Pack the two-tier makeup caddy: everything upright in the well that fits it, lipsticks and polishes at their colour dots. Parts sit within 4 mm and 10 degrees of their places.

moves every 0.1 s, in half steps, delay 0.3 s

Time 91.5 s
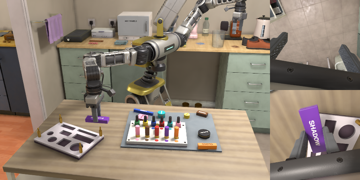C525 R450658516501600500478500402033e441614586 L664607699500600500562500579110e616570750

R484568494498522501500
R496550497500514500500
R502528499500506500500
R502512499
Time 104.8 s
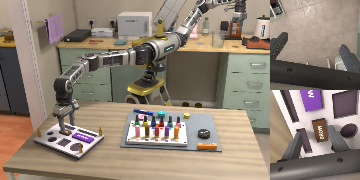C525 R418674526499600500451500413055e437617594 L664607699500600500562500579110e616571750

R597490531503488507500
R598490533505488506500
R598490533505488506500e501498497
R595490532503488507500
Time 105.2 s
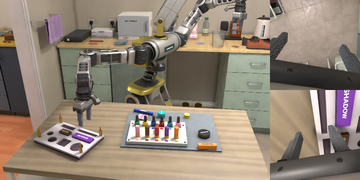C525 R438671532493600502459499409055e433615602 L664607699500600500562500579110e616571750

R596490529503488505500
R597490531504488505500
R597490531505488506500e515504462
R597492531503488507500
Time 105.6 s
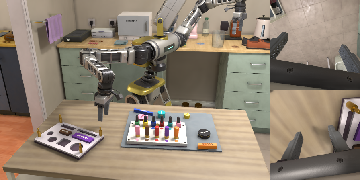C525 R459668540487599504467499406055e433613602 L664607699500600500562500579110e616570750

R596490529502490508500
R595490532502490508500e537496438
R595490532503488507500e545500432
R595490532503488507500
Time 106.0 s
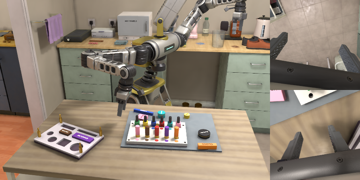C525 R481666547481598504476500403055e437613594 L664607699500600500562500579110e616570750

R596490529502488508500
R596490529502488508500
R584492527503490505500
R558498519502492504500
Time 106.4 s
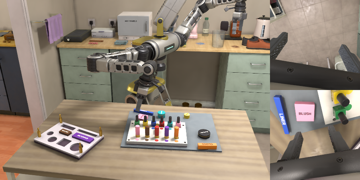C525 R502664554474596504485500401055e447614579 L664607699500600500562500579110e616570750

R542504513501494502500
R539504512501496502500e541504474 Le499500498
R538504511500496504500e542500476
R538520511500494504500e542502476
